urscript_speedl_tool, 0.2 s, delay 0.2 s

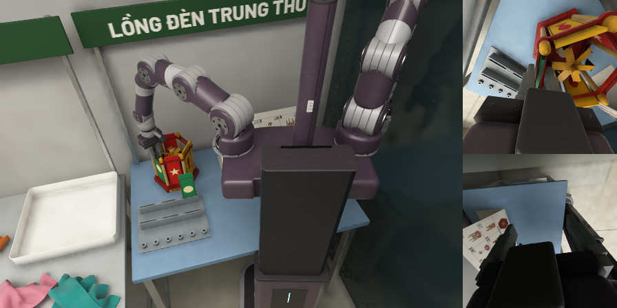R 482 761 922, 0 100 0, 34 0 -94, 94. L -380 954 1016, 1 100 -1, 74 0 67, 22. Base. Camera 1140, -3 69 72, 100 5 0

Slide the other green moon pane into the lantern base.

speedl(in_tool([0.000, 0.000, 0.000, 0.00, 0.00, 0.00]), a=5) # right
rq_move(0) # right
speedl(in_tool([-0.068, 0.007, -0.066, 0.00, 0.01, -0.40]), a=5) # left
rq_move(174) # left
set_base([0.000, 0.000, 0.00])
